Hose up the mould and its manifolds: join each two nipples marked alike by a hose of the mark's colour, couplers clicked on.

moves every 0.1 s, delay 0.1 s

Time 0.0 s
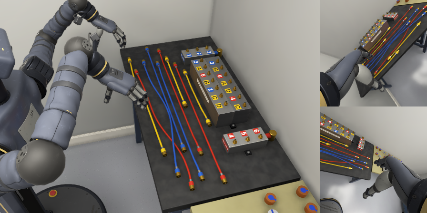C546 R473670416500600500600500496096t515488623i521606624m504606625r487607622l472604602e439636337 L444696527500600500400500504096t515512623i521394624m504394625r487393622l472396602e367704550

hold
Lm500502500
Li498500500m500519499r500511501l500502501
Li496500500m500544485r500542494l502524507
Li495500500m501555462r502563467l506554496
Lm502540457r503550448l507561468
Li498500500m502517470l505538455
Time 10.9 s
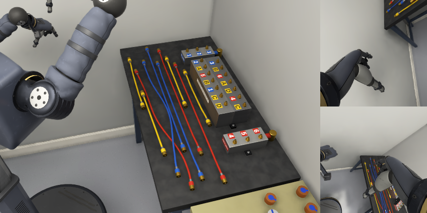C546 R405641516500600500544500590072t515488623i515606624m506544574r490540566l479539560e464607453 L361711560475594523433500426072t515512623i515394624m506456574r490460566l479461560e289705517

B502500497
B508500486
B516500473
L503501502500501500500 B523499461
R504502503 B529499451
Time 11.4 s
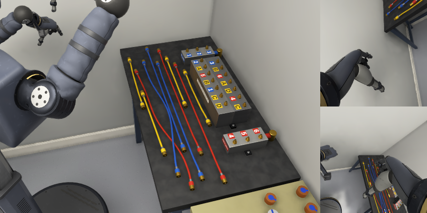C546 R412640517500600500548500588072t515488623i515606624m506544574r490540566l479539560e467607453 L370711563476594524429500430072t515512623i515394624m506456574r490460566l479461560e294705522

B534498443
R503500500 L502500500 B539498435
L502499499 B542497430
B544497427
B544497426
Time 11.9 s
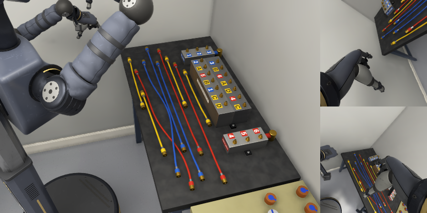C546 R448641520500600500568500573072t515488623i515606624m506544574r490540566l479539560e483607444 L418711575483594529414500450072t515512623i515394624m506456574r490460566l479461560e331705552

B544497427
R500500498 B543497429
B540497434
B535498441
B530498450
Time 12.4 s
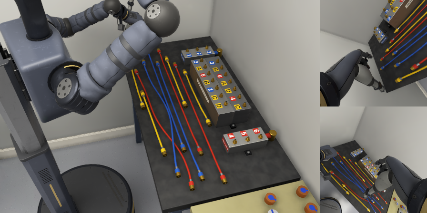C546 R487641513500600500585500552072t515488623i515606624m506544574r490540566l479539560e500607429 L473711574491594533403500475072t515512623i515394624m506456574r490460566l479461560e384705575

B525499459
L497499500 B518499471
R497499500 B511499482
R496499501 L497499500
L496499500
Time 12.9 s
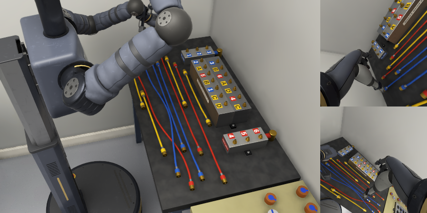C546 R503641506500600500591500541072t515488623i515606624m506544574r490540566l479539560e507607421 L497712568495594534401500487072t515512623i515394624m506456574r490460566l479461560e412705581

hold
L499499500
hold
hold
hold
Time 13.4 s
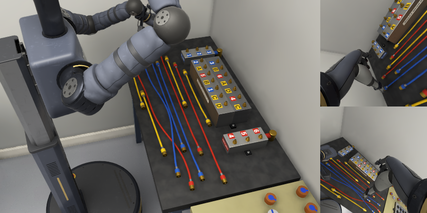C546 R502641506500600500591500542072t515488623i515606624m506544574r490540566l479539560e507607421 L496711568495594534401500487072t515512623i515394624m506456574r490460566l479461560e412705581

hold
R499500498t500501500i500499500 Lt500499500i500501500 B500500500
R505503491498501499500t500509502i500491502 L502501499501500500500t500491502i500509502
R511507482496501499500t500512501i500488501 L505502499502499500500t500488501i500512501
R516511472494501499500t500515501i500485501 L508503498503499501500t500485501i500515501
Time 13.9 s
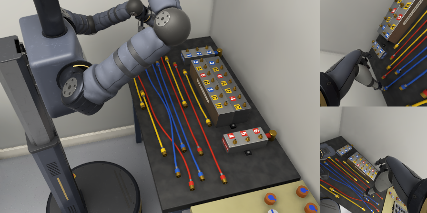C546 R503642504501600498591500541064t515493624i515600625m506544574r490540566l479539560e507608420 L496712568496594535401500487064t515507624i515400625m506456574r490460566l479461560e412705581

R519513465493502498500t500511500i500488500 L509503498504499501500t500489500i500512500
R521515461492503497500t500511500i500488500 L510504498505499501500t500489500i500512500
R522517460492502497500t500512500i500488500e504508470 L510505498505499501500t500488500i500512500
R522519461492502497500t500511500i500488500e503509469 L509505498505499500500t500489500i500512500
R522520461492503497500t500510500i500488500 L509506498504499500500t500490500i500512500
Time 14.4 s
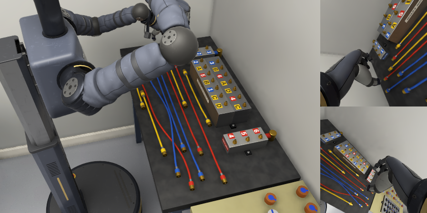C546 R515650483505599484593501537034t515513625i515579626m506544574r490540566l479539560e511612406 L501714568493590542401499484033t515487625i515421625m506456574r490460566l479461560e418705579

R522522461492503498500t500509500i500488500 L510507499504499501500t500491500i500512500
R522523461492502498500t500509500i500495500 L510507499504499501500t500491500i500505500
R521525462492502498500t500510500i500495500 L510508498504499500500t500490500i500505500
R520527463493502498500t501513497i502485496m500500499r500500499l500500499e499515473 L509508498504499500500t501487497i502515496m500500499r500500499l500500499
R519529465493502497500t500502500i500497500m500500501 L508509499504499501500t500498500i500503500m499500500r499500500
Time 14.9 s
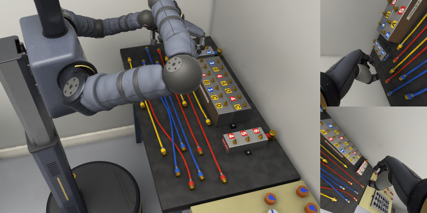C546 R528663461508595470595502533013t515527625i516566626m506544574r490540566l479539560e513621389 L507718567491587549402500482012t515473625i516434626m506456574r490460566l479461560e423707576

R518530466493502497500t501512497i501489497m500500499 L508509499503499500500t501488497i501511497m500500499r500500499
R518532467494502498500t502524491i503479491m500500497r500500497l500500498 L508511499503499500500t502475491i503521491m500500497r500500497l500500498
R518534469494502498500t499497501i498505501m500500501r500500501l500500501 L508511499503499501500t499503501i498495501m500500501r500500501l500500501
R517536470494501498500i498513504m500500502r500500501l500500501 L507511499503499501500i498487504r500500501l500500501
R516538471494501498500t499489503i496512503m500500502e496518481 L507512499503499500500i497488503m500500502
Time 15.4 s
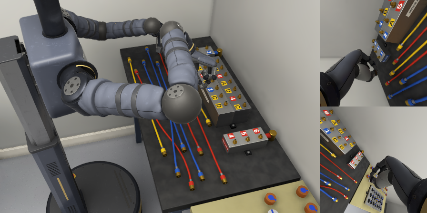C546 R538681442511590458596502529000t516537623i518556624m506543573r490540565l479539559e513632375 L511723567488584554402499480000t516462623i518444624m506457573r490460565l479461559e426708574

R516539472495502498500 L507513498503499500500i498495501
R515540473495502498500 L506513499503499500500
R514541474495501498500 L506513499503500500500
R514541476495501498500 L506514499503500501500
R513542477495502498500 L506514499502499501500
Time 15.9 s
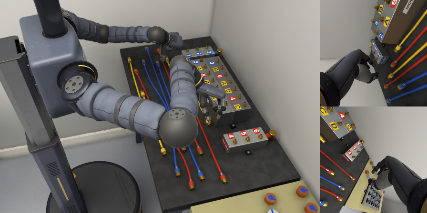C546 R547704427512585449596502526009t515529624i515564625m506544575r490540566l479539560e511643366 L515730567487580558402500479010t515471625i515436626m506456575r490460566l478461560e428710571

R512543477495502498500e500515496 L506514500502499500500
R512544478495501498500e501513499 L506515500503499500500
R512544479496501498500e501520499 L505516499503500500500
R511545480496501498500e501525498 L505517499502500500500
R510545480496501498500 L504518499502499500500
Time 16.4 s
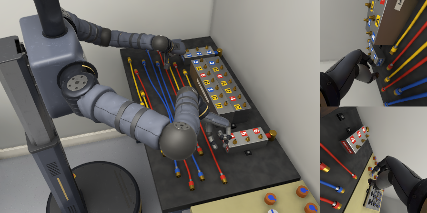C546 R554728414513579441597501523009t515529624i515564625m506544575r490540566l479539560e511653364 L518739567486577562403500477010t515471625i515436626m506456575r490460566l478461560e430713567

R509542484496501499500e503523504 L504519499502499500500e501503496
R508538487496501499500e503522506 L503519500502499500500e502503495
R505530492497501499500 L502517500502500501500
R502521496498500499500 L501515500
R500511498499500499500 L500508500501500500500
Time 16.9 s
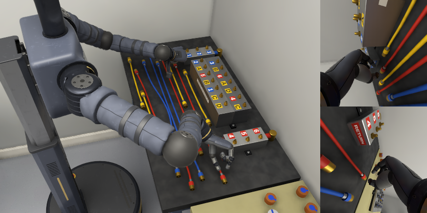C546 R558748407514575435598501521009t515529624i515564625m506544575r490540566l479539560e513665367 L520749566484575565403500476010t515471625i515436626m506456575r490460566l478461560e431715564

R500503500
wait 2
R500500500
hold
R499505500 L500505500
R499514500499499500500 L501513500501499500500
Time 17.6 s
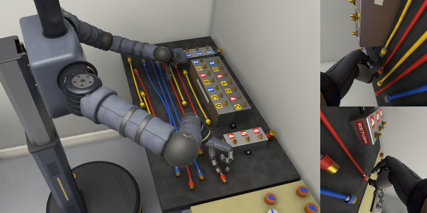C546 R559750406514574435598500521009t515529624i515564625m506544575r490540566l479539560e513667368 L520750566484574565403500476010t515471625i515436626m506456575r490460566l478461560e431716564

R500518500 L501518500502499500500
R500517499499500500500 L501517500
R500512500 L500512500
R500506500 L499506500
L500502500500500500500
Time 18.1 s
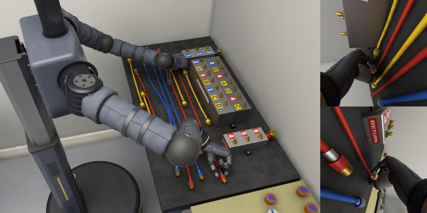C546 R558758406514573433598500522009t515529624i515564625m506544575r490540566l479539560e515671371 L520758567483573566403500475010t515471625i515436626m506456575r490460566l478461560e431718561

hold
hold
Rt500505500i500496500 L500500500t501494500i501505500
Rt500506500 Li501506500
Ri500495500 Lt501494500i501507500
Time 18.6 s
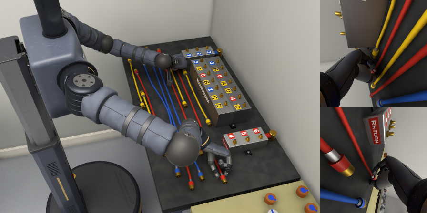C546 R558758406515573434598500522006t515531625i515562626m506544574r490540566l479539560e515671371 L520758567483573566403500475006t515468625i515437626m506456574r490460566l478461560e431718561

Rt500505500i501494500 Lt500494500i501507500
Rt500505500i501494500 Lt500495500i501507500
Rt500501500i500496500 Lt500497499i501505498
Rt500505498i501494498m500500499 Lt500493497i501509496m500500498r500500499l501500499
Rt501509497i502490496m500500497r500500497l501501498 Lt501488495i502513494m500500497r500500497l501500497
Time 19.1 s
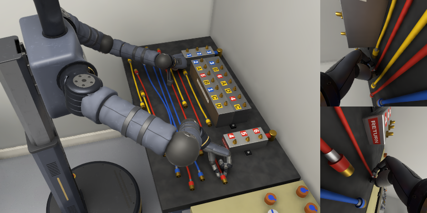C546 R558758406515573434598500522001t515535625i515559627m506544574r490540566l479539560e515671371 L520758566483573566403501475001t515465625i516442627m506456574r490460566l478461560e431718561

Rt501513496i502487495 Lt501489496i502511496m500500497
Rt501512496m500500497r500500497l501500497 Lt501490497m500500497r500500497l501500497
Rt501512496i502487496m500500497r500500497l500500498 Lt500494498i501507498m500500497r500500497l501500497
Rt501510496i502489496m500500497r500500497l500500498 Lt500493498i501508498m500500497
Rt501509497m500500497r500500497l500500498 Lt500492498i501509497m500500497r500500497l500499498
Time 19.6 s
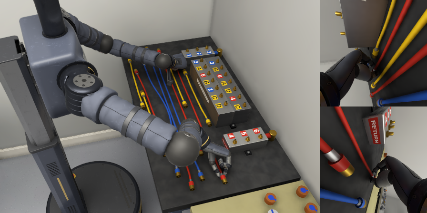C546 R558758406515573434598500522000t515536624i516558626m506544570r490540562l479540556e515671371 L520758567483573566403500475000t515465624i516443626m506456570r490460561l479461555e431718561

R500499500t501511497i502488496m500500497r500500497l500501498 L500499500t500493498i501507498m500500497r500499498
R499490500502500500500t501510497i502489496m500500497l500501498 L499489500498500500500t501494499
R499477499504500500500t501509497i502491497m500500497r500501498l500501498e494485487 L499476500496499499500t501494498r499498499l500499500
R497464498506501500500t501506498i501494498l500501498 L497464499494499498500
R495456497508502501500r499502500l500500499 L495456498492499498500r500499500
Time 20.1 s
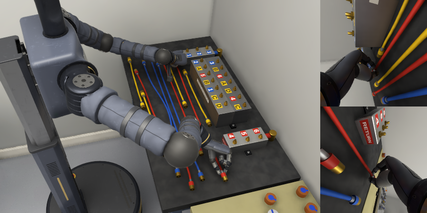C546 R558752406515576437598499522000t515536624i517557626m506544565r490541558l478541553e513668368 L520751566484576563403500474001t515465625i516443626m506456566r490459559l479460553e431717562

R493451495510502501500t501508498i501492498 L492451496490498497500t500492498i501508498e501488512
R491449495512502501500t500509498i501491497 L491449493489498497500t500491498i501509497m500500499r500500499e503487511
R489449495513502502500t500510497i501490496m500501499r500501499 L490449492488498497500t501490497i502510496m500499498l500500499e505489508
R488449495514503502500t501511497i502489496r500501498l500501499 L490449491486498496500t501488497i502511496m500499498r500499498l500499498e507490506
R488450495515503502500t501513496i502488496m500501499 L489451489485497496500t501487496i502512496m500499498
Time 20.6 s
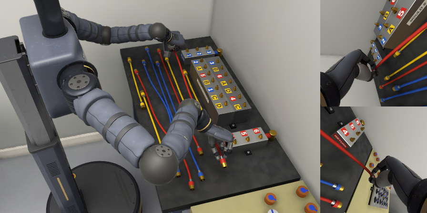C546 R553725404510589455598498517000t515536625i516557626m506545564r490543558l478541552e499659350 L515725562487588545404501472001t515465625i516444626m506455565r490458558l478459553e431711568

R489453495516503502500i502487496m500500499 L489453488484497496500t501487496i502513496m500500498r500499498
R490458497517504503500 L491457487483497496500t501487496l500500499
R491463498517504503500m500500499 L493462487483497496500i502513495
R492468500517504502500 L495469487483496496500e509489502
R493474502517504502500 L496474486483496496500e505485508
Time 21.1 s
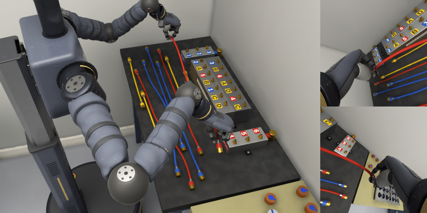C546 R547701404504599484599498510000t515536625i516557626m506545563r490543557l478542551e482659338 L511701554494599515406500466000t515465625i516444626m506455563r490457556l478458551e438707568

R494479504517504503500 L496480486483496496500e502488508
R496484505517504503500 L498484485483497496500e501494505
R497488506517505503500 L500488483483497496500e500497502
R498492508517505503500 L502491482483496496500e498500502
R499495509517505503500 L504495482483496495500e496502501
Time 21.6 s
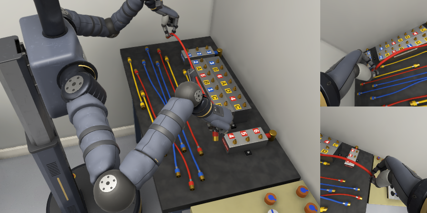C546 R544692408499599517600501501000t515536625i516557626m506545563r490543557l478542551e474662335 L510692544503598482408495460000t515465625i516443626m506455563r490457556l478458551e439702571

R501497511517505503500 L506497482483496495500e495504501
R505499514517505503500 L510499483483496496500e496505499
R511501517517505502500 L516502483483496496500e501509492
R521502520516506502500 L527503483483496496500e507512485
R529504523516507503500 L536503486484496496500
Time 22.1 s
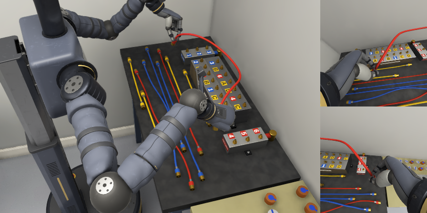C546 R547690417497588548599508493000t515536625i516557626m506545563r490543557l478542551e472663334 L517691533513587452411489456000t515464625i516443626m506455563r490457556l478458551e438704570

R538505525514507502500 L544503490486495496500
R542506524512506501500 L548504494488496496500
R544509522509505500500 L549506497491497496500
R544515519507505499500 L548507500494497496500
R543521514505504498500e530492522 L545511503496497496500
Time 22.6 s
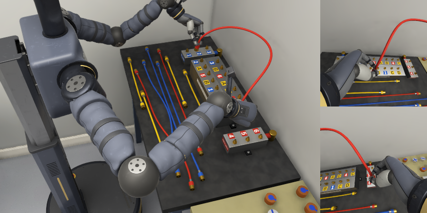C546 R570694431500574567598514484000t515536625i516557626m506545563r490543557l478542551e488657342 L542693528522572435413485453000t515464625i516443626m506455563r490457556l478458551e447706559

R541527510504503497500e528493522 L543515504498498496500e512489496
R538532508503502496500 L539519505500499496500e509486503
R535536507501501496500 L536523507501499495500e508488501
R532539509501500495500 L533528504501499494500e508496492
R529540510501500494500 L530532501502499494500
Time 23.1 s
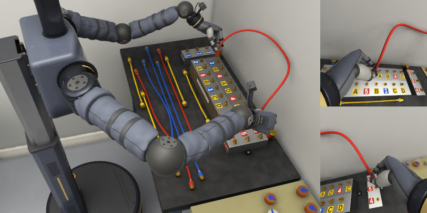C546 R591711437506570572598510482000t515536625i516557626m506545563r490543557l478542551e503655354 L565703530529568433413490452000t515464625i516443626m506455563r490457556l478458551e455700556

R523540509501501494500 L524535499502500494500
R516536509501501494500 L518534498502500494500
R508529506500500495500 L510528498502499495500
R503521503500500496500 L503520498
R501510501 L500510500501500498500
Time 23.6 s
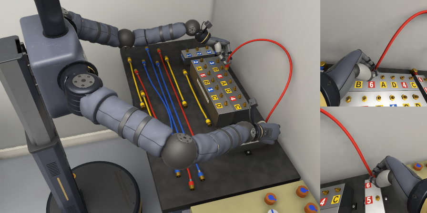C546 R601730442513567573598501482000t515536625i516557626m506545563r490543557l478542551e512666366 L576720529536567435413499451000t515464625i516443626m506455563r490457556l478458551e458703549

hold
R500499500 L500500500
hold
hold
R500503500501500502500 L500502500
R500506500503500503500 L500505500499500499500
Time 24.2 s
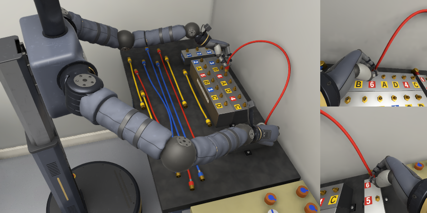C546 R601732442514567573598500481000t515536625i516557626m506545563r490543557l478542551e512670366 L576722529537567435413500451000t515464625i516443626m506455563r490457556l478458551e457704548

R500505500 L500506500
R500505499 L500505500
R500504499 L500503500
R499505500 L499505500
R499506501 L499506500
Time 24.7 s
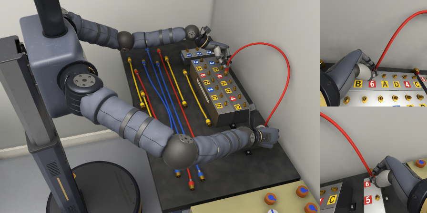C546 R601735442512565575598503481000t515536625i516557626m506545563r490543557l478542551e513669367 L576725529537566435413501451000t515464625i516443626m506455563r490457556l478458551e457705547

R500507500 L500507501
R500507500 L500507501
hold
hold
hold
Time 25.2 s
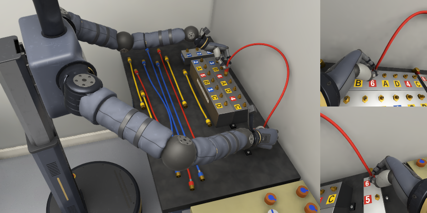C546 R601736442513565575598502481000t515536625i516557626m506545563r490543557l478542551e513671368 L576726529538566435413501451000t516465625i516444626m506455563r490457556l478458551e457705547

hold
R500511500t501515495i502486494 L501511500t501485495i503515495
R500516499t501516495i502484494r500500499 L501516500t501484494i503516494
R500518499 L501518500
R500522499 L501521501
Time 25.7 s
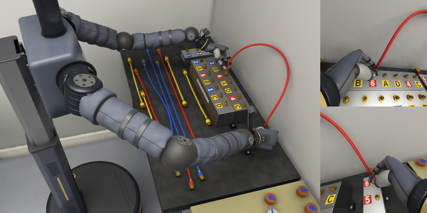C546 R601737442513564576598502481000t516536625i516557626m506545563r490543556l478542551e513672368 L576727529538565435413502451000t517464625i517444626m506455563r490457556l478458551e457706546

R500525500i503484494 L501524501501500502500t499484495
R500526500 L501526501
R500523500
L502522499
hold
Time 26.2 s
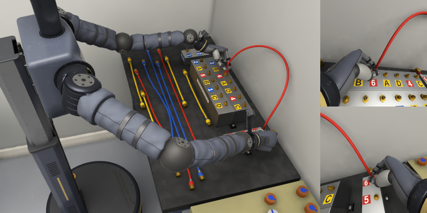C546 R601738442514563576598501481000t518536625i517556626m506545563r490543556l478542551e513675369 L576728530540564435413504451000t518464624i518443626m506455563r490457556l478458551e457706545

hold
R500513500 L501513500
R500506500 L500506500
R500502500t499511496i501490496m500500502r500499502l501499501 L500502500t498490497i500511496m500500502r500501502l500501501
R500499498t498501498i499500499m500499503r500499504l501497503 L499499501t498497498i500503498m500501507r500501504l500501503
R498492492498500501500t498495500i498507500m500499509r500498508l501498507 L496493507501500502500t498505499i498495499m500501506r500503507l501503506
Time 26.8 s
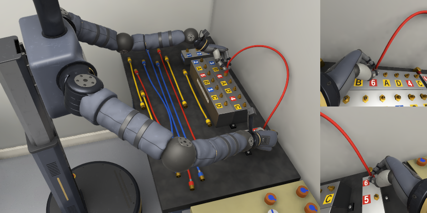C546 R601738442513565575598502481000t517535625i517557626m506545563r490543556l478541551e513673368 L576728530538566435413502451000t517464625i517443626m506455563r490457556l478459551e456707546

R496485483497500500500t498494500i498508500m500499505 L491486515502500502500t499506500i499495499m500501508r500502507l501502507
R493477477493499499500t499494500l500500504e496466488 L485477522506501502500t499506501i499495500
R489475476488498499500t500497500i499503500m500500502r500500502l500500502e493462487 L480475523511502504500t500503500e492490525
R486479480485498499500r500500502e488475484 L479479520514502505500t500501500i500499500m500500502r500500502e492488524
R483485486483498499500 L479485516515502506500t500499500m500500501
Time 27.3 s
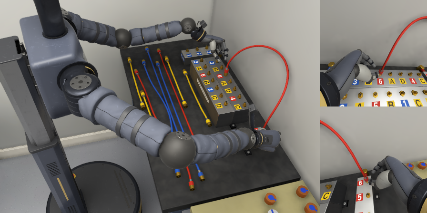C546 R599729432512573568598500482010t515529624i515565625m507544570r490541565l478539559e510660363 L570720538534573441412502452008t515470625i515437625m506457573r490460565l479461559e453704554

R482490489482499498500t500501500i500499500m500500502 L477491513515502507500
R480492491482499497500 L476493512515502506500
R477493493483499497500m500500502 L474495511515503506500
R476494495483499497500 L471497511516503507500
R475495495482498498500 L469500511516502507500
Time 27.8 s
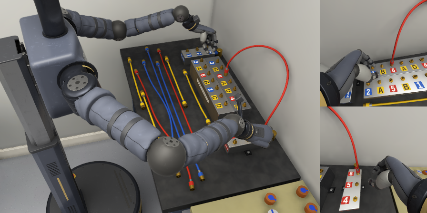C546 R588724425515590540598490486010t515529625i515564625m507544573r490541566l478539559e503656354 L556715546523591464410505457007t515469625i516437625m506457574r490460566l479461559e448700564

R474496495482497500500 L469501510516502507500
R473499494483497501500 L468503510516503507500
R472500493484496502500 L466505511516503507500
R471501493484496503500 L465509512516502507500
R471503494483496503500 L465511512516502507500
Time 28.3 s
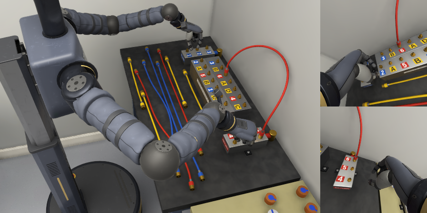C546 R573723420515598510599485496009t515530625i515564625m507544574r490541566l478539559e499655351 L538716553509599494408506462007t515469625i516437625m506457574r490460566l479461559e439699573

R472507494483495503500 L466514511516502507500
R472510495483495503500 L467516511516502507500
R472514494483496503500e504505504 L468519511516503507500e481498511
R473517494483496502500e507508506 L469522510516503507500
R473519495483496501500 L471524510516502506500
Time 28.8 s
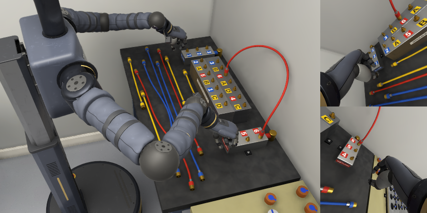C546 R557727415511597479599491508009t515530625i515564625m507544574r490541566l478539559e500656351 L518724561497597525405505468007t515469625i516437625m506457574r490460566l479461559e428699579

R474521495483496501500 L472525509515502506500
R475524495483496501500e515512515 L473528509515502506500e491503501
R476527496483496501500 L475530508515502506500e486505501
R479528497484496501500e518516522 L479530507513502506500e488508498
R483528498485497500500e514522520 L483529506512501505500e492508497
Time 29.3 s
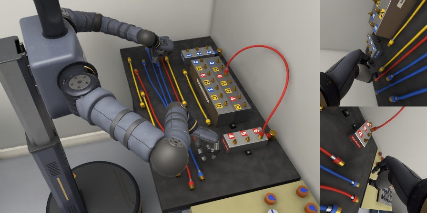C546 R543739411513585449598496518009t515530625i515564625m507544574r490541566l478539559e507661359 L502738567488584552404503473007t515469625i516437625m506457574r490460566l479461559e419701582

R488526498489498500500 L488526504510501504500
R494520499493498500500 L494521501506501503500
R498511499496499500500 L498512500503500501500
L499504500501500500500
R499500500
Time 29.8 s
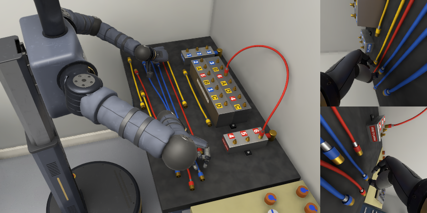C546 R538750409515574435597500523009t515530625i515564625m507544574r490541566l478539559e513669367 L497750569483574565403500475007t515469625i516437625m506457574r490460566l479461559e416705580

hold
R500501500 L500501500
R500510500 L500509500501499500500
R500518500499499500500 L500517500
R500518499 L501517499501499500500
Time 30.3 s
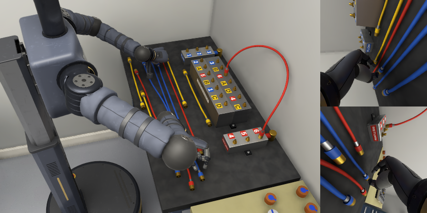C546 R537752409515574435597500523009t515530625i515564625m507544574r490541566l478539559e513670368 L496752569483574565403500474007t515469625i516437625m506457574r490460566l479461559e416706579

R500514499 L501514500
R500509500 L500509500
hold
R500501500 L499501500
Rt500505500i500496500 Lt501495500i500503500
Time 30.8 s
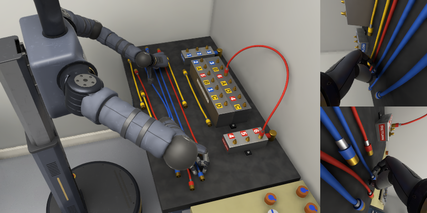C546 R537758409516574434597500524009t515530625i515564625m507544574r490541566l478539559e514674370 L497758569482573566404501474007t514469624i516437625m506457574r490460566l479461559e417708577

Ri501495500 Lt501495500
Rt501506500i501494500 Lt501495500i500504500
Rt501505500i501493500 Lt500495500i500504500
Rt500501500i501493500 Lt500499500i500501500
Rt500503499i501495498 Lt501495498i501503499m500500499r500500499
